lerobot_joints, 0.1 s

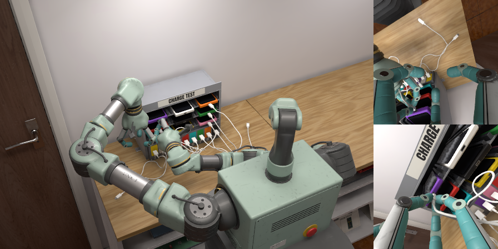R joints 51 -9 -71 91 1 -114 -74, 603 114 204, 99 -9 -10, -10 0 -99, 1, tips 0 -13 145, 4 4 146, -5 4 145. L joints 99 39 -87 91 139 -122 9, 534 228 221, 0 0 -100, -8 100 0, 48, tips 0 32 133, 28 -16 132, -28 -16 133. Torso joints 392. Base. Camera -544 495 1253, 69 -30 -66, -42 -91 -3
{"right_j1.pos": 50.8, "right_j2.pos": -9.0, "right_j3.pos": -71.2, "right_j4.pos": 91.5, "right_j5.pos": 1.1, "right_j6.pos": -113.7, "right_j7.pos": -73.9, "right_grip.pos": 1, "right_thumb_x.pos": 0.0, "right_thumb_y.pos": -13.5, "right_thumb_z.pos": 145.1, "right_index_x.pos": 4.0, "right_index_y.pos": 3.6, "right_index_z.pos": 145.6, "right_middle_x.pos": -5.1, "right_middle_y.pos": 3.6, "right_middle_z.pos": 145.4, "left_j1.pos": 98.9, "left_j2.pos": 39.4, "left_j3.pos": -86.8, "left_j4.pos": 91.2, "left_j5.pos": 138.9, "left_j6.pos": -122.0, "left_j7.pos": 9.3, "left_grip.pos": 34, "left_thumb_x.pos": 0.0, "left_thumb_y.pos": 32.0, "left_thumb_z.pos": 132.8, "left_index_x.pos": 27.9, "left_index_y.pos": -16.2, "left_index_z.pos": 132.2, "left_middle_x.pos": -27.8, "left_middle_y.pos": -16.1, "left_middle_z.pos": 132.8, "t1.pos": 392.5, "forward.pos": 0.0, "left.pos": 0.0, "turn_left.pos": 0.0}

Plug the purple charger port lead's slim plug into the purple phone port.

{"right_j1.pos": 52.0, "right_j2.pos": -8.8, "right_j3.pos": -71.2, "right_j4.pos": 89.4, "right_j5.pos": 1.3, "right_j6.pos": -111.7, "right_j7.pos": -73.7, "right_grip.pos": 35, "right_thumb_x.pos": 0.0, "right_thumb_y.pos": 20.7, "right_thumb_z.pos": 119.5, "right_index_x.pos": -34.7, "right_index_y.pos": -20.6, "right_index_z.pos": 98.7, "right_middle_x.pos": 32.9, "right_middle_y.pos": -19.3, "right_middle_z.pos": 100.4, "left_j1.pos": 98.9, "left_j2.pos": 39.4, "left_j3.pos": -86.8, "left_j4.pos": 91.1, "left_j5.pos": 138.9, "left_j6.pos": -122.0, "left_j7.pos": 9.2, "left_grip.pos": 34, "left_thumb_x.pos": 0.0, "left_thumb_y.pos": 32.0, "left_thumb_z.pos": 132.8, "left_index_x.pos": 27.6, "left_index_y.pos": -16.1, "left_index_z.pos": 132.1, "left_middle_x.pos": -27.7, "left_middle_y.pos": -16.1, "left_middle_z.pos": 132.9, "t1.pos": 392.5, "forward.pos": 0.1, "left.pos": 0.0, "turn_left.pos": 0.0}
